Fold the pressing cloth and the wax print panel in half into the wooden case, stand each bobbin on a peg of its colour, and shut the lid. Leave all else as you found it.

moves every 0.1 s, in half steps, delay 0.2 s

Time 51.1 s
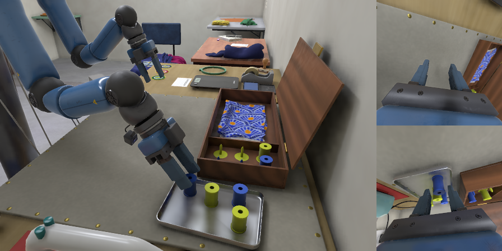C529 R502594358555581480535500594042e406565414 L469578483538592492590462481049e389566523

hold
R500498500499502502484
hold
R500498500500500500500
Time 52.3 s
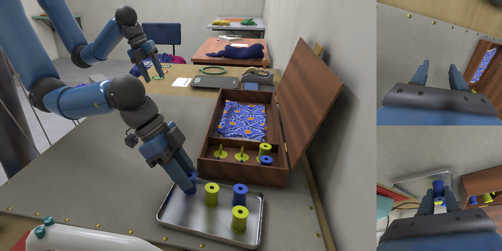C529 R502592358555581479535500594028e406565414 L469578483538592492590462481049e389566523

R544444528
R577478546
R593496554
R594502557
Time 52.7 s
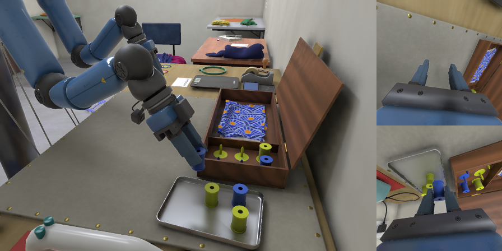C529 R512581364555581479535500594028e415560413 L469578483538592492590461481049e389566523

R587506553
R575512547
R546522529
R518528512
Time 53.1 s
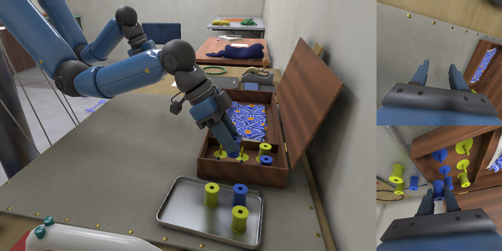C529 R532582375554581479535500594028e427553416 L469578483538592492590462481049e389566523

R505520503
R500508500
hold
hold
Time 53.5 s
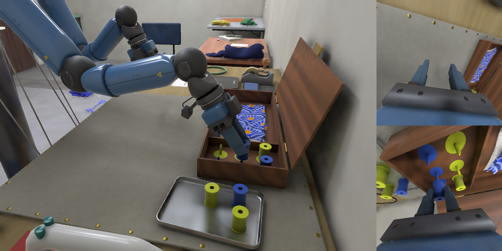C529 R534586377555581479535500594028e428552417 L469578483538592492590462481049e389566523

R498508499
R496520498
R496530498
R498534499
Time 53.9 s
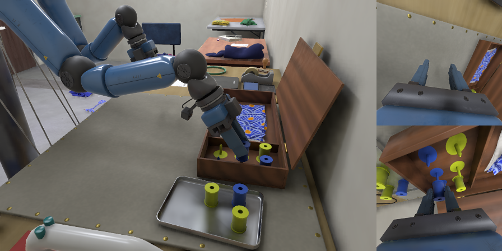C529 R534588377555581479535500594028e428552417 L469578483538592492590462481049e389566523

R500532500
R500526500500500500510
R499512502
hold
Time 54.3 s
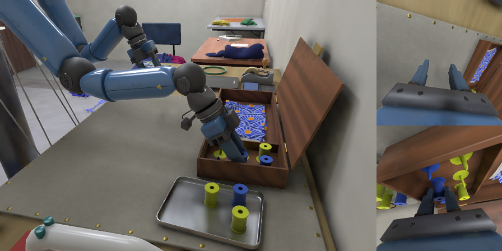C529 R534596377555581479535500594028e427553417 L469578483538592492590462481049e389566523

hold
hold
hold
R500484500
R500464500
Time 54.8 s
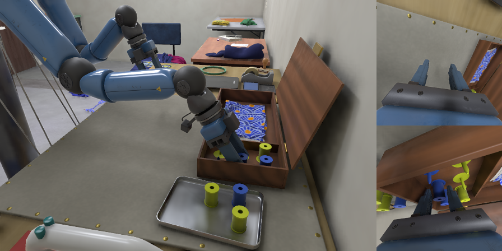C529 R534596377555581479535500594038e427553417 L469578483538592492590462481049e389566523

R497442496501498498500
R490432485501496498504
R472456460500488500500
R453488436500480500500
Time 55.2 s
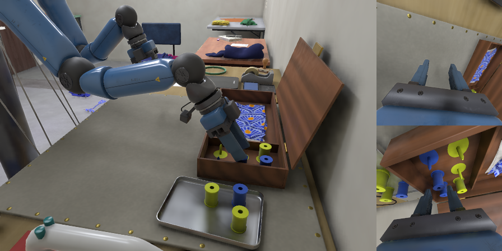C529 R533587376556581480534500594038e427553416 L469578483538592492590462481049e389566523

R441504423500478500500
R441508423500476500500
R446508431500478500500
R452508441500482500500
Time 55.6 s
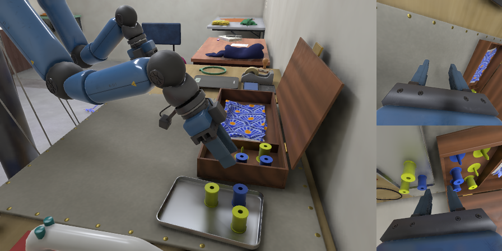C529 R523584362558581488520500598038e422554409 L469578483538592492590462481049e389566523

R469514461500488500500
R485520481500494500500
R495514493
hold
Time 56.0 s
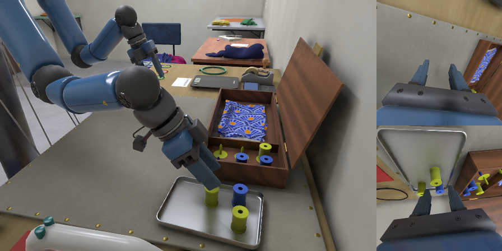C529 R514587351559581496508499600042e417554402 L469578483538592492590462481049e389566523

hold
hold
R499516502
R500534500
R500540500499500502500
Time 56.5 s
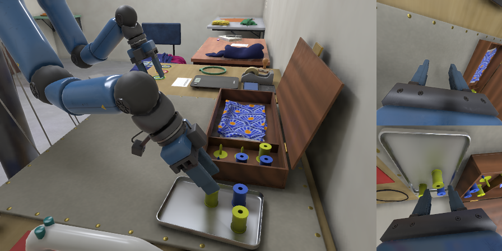C529 R514588350559581496508500600042e417554402 L469578483538592492590462481049e389566523

R500534500
R499520502
hold
hold
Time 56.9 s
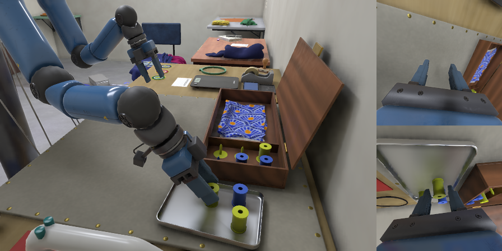C529 R514596350558581495508500600042e416555402 L469578483538592492590462481049e389566523

R500498500500500500484
hold
hold
hold
hold
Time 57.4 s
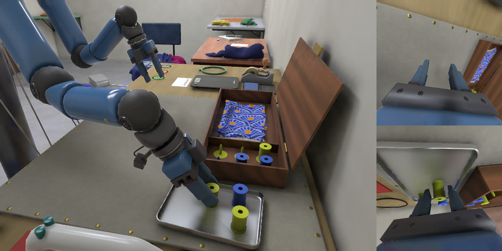C529 R514597351558581495508500600042e416555402 L469578483538592492590462481049e389566523

R500500500498500499496
hold
R499500502500500500500
R500496500
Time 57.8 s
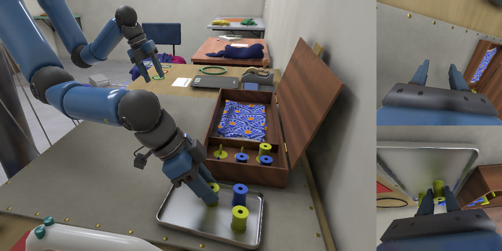C529 R514597350559581495508501600029e416555402 L469578483538592492590462481049e389566523

R500482500
R500460500
R500434504
R504420514
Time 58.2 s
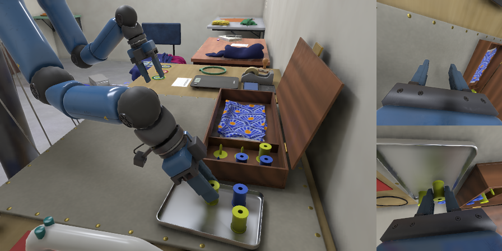C529 R514594351559581495508501600029e416555402 L469578483538592492590462481049e389566523

R525442543
R544474575
R552494589
R553502592
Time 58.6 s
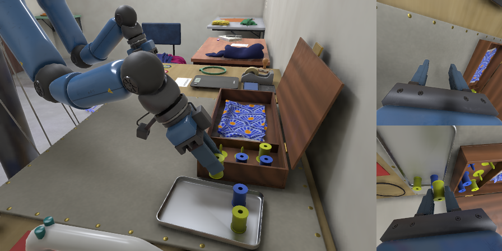C529 R517581357559581495508501600029e419554403 L469578483538592492590462481049e389566523

R553502592
R549502590
R548506585
R542514574
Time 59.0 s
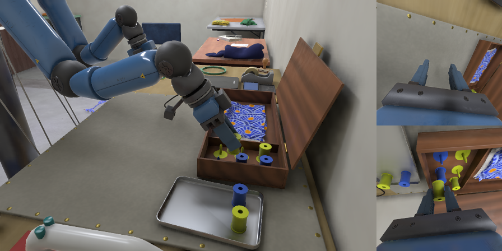C529 R529581378558581495508501600029e424554412 L469578483538592492590462481049e389566523

R526522548
R512528520
R503520504
hold
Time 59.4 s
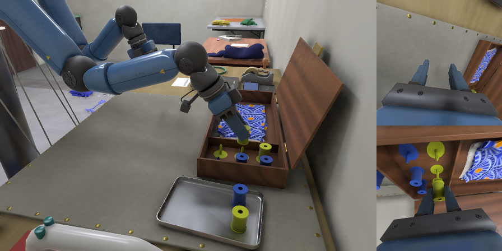C529 R537585391558581495508501600029e428552419 L469578483538592492590462481049e389566523

hold
hold
R498508499
R498520499502500501500
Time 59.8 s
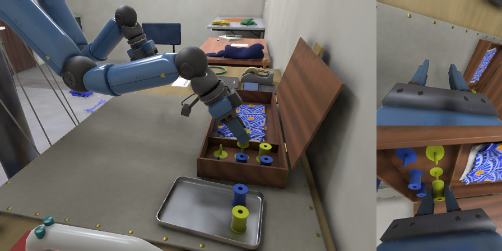C529 R537587391559581495508501600029e428553419 L469578483538592492590462481049e389566523

R498530499
R499532497
R498532499
R499524502500500500510
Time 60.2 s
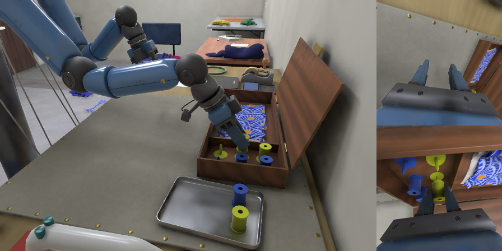C529 R537592391558581496508500600029e428553419 L469578483538592492590462481049e389566523

R499512502
hold
R498500499
hold
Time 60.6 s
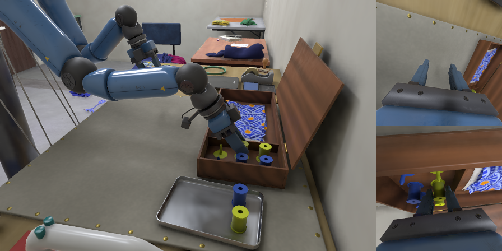C529 R537596391558581496508500600038e427553419 L469578483538592492590462481049e389566523

hold
hold
R500480500
R500458500
R498440487498502499500
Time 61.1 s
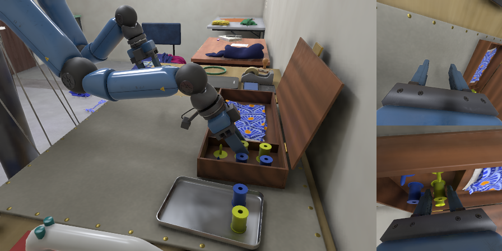C529 R537596391558581496508500600039e427553419 L469578483538592492590462481049e389566523

R493434467500506500503
R487458432501514503500
R481490404502520505500
R477506390502520505500
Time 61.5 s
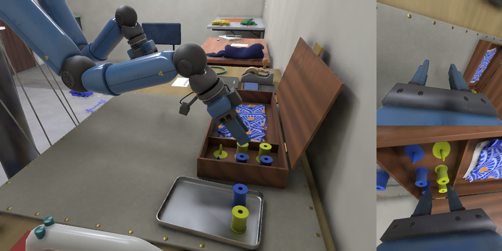C529 R535583383557582492513500599042e429551416 L469578483538592492590462481049e389566523

R478506388500520504500
R477506395500520504500
R479506407501518503500
R486512438501514503500
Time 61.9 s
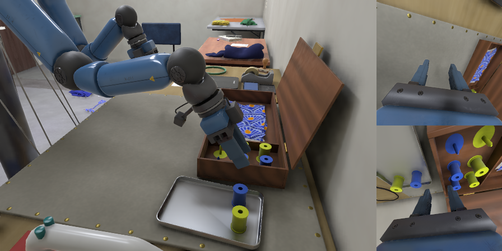C529 R531584362553584485527500596042e429547408 L469578483538592492590462481049e389566523

R492520468
R496516486
hold
R500498500500502500500
